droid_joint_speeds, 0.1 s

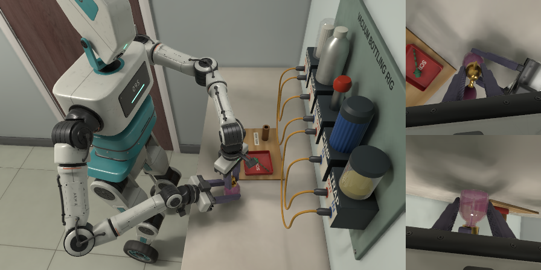R joints 14 47 -44 115 -151 29 -165, 503 -97 30, 67 57 -47, -65 76 -1, 60. L joints 88 -12 -94 51 90 -86 -140, 503 -99 88, 0 0 -100, -40 -92 -1, 35. Torso joints 377. Base. Camera 641 -683 1012, -25 62 -74, 95 29 -8

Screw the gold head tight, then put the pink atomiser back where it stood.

[-0.01, 0.00, 0.00, 0.01, -0.01, 0.00, 0.00, 0.64, -0.02, 0.01, 0.06, 0.02, -0.05, -0.03, -1.15, 0.83, 0.001, 0.000, 0.000, 0.00]
